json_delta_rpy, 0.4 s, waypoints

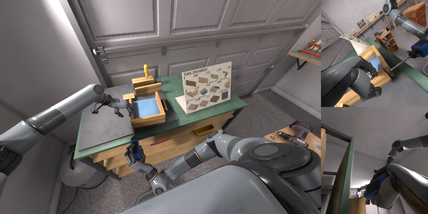R 368 34 48, 100 -7 2, 4 82 56, 35, tips 6 23 122, 26 70 124, 6 79 124, -15 70 121. L 578 44 99, -4 -8 -100, 7 99 -8, 31, tips 17 -23 123, 26 -70 125, 6 -71 125, -15 -70 121. Base. Camera 115 -25 634, 63 -22 -75, -33 -94 0

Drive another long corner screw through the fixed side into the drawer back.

{"right": {"position": {"x": 13.9, "y": -2.8, "z": -1.1}, "rotation": {"roll": 0.7, "pitch": 0.2, "yaw": -0.4}, "grip": 0.22, "thumb": {"thumb_x": 15.3, "thumb_y": 45.1, "thumb_z": -19.4}, "index": {"index_x": -2.7, "index_y": -26.7, "index_z": -9.5}, "middle": {"middle_x": 0.0, "middle_y": -17.9, "middle_z": -4.9}, "ring": {"ring_x": 0.0, "ring_y": -1.3, "ring_z": 0.4}}, "left": {"position": {"x": -4.8, "y": 3.8, "z": -29.0}, "rotation": {"roll": 2.7, "pitch": 1.3, "yaw": -0.9}, "grip": 0.36, "thumb": {"thumb_x": 0.1, "thumb_y": 0.2, "thumb_z": 0.0}, "index": {"index_x": 0.0, "index_y": 0.9, "index_z": 1.0}, "middle": {"middle_x": 0.0, "middle_y": -8.4, "middle_z": 2.3}, "ring": {"ring_x": 0.1, "ring_y": -0.1, "ring_z": 0.0}}}
